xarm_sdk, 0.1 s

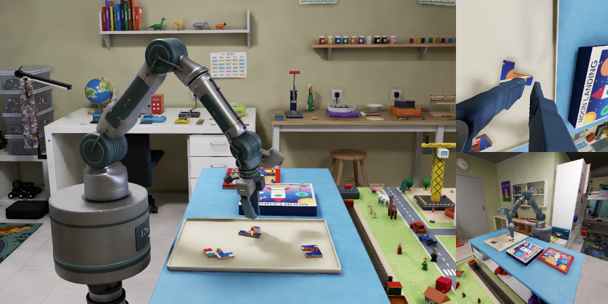R 560 -46 870, 7 27 -96, 28 92 28, 15. Base. Camera 753 -1665 1475, -16 96 -24, 99 17 -1
arm.set_servo_cartesian([559.7, -45.7, 869.5, 163.8, -0.4, 163.4])
arm.set_gripper_position(139)
base.move(0.0, 0.0, 0.0)

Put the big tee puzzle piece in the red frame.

arm.set_servo_cartesian([562.0, -61.0, 852.1, 164.1, -0.1, 164.2])
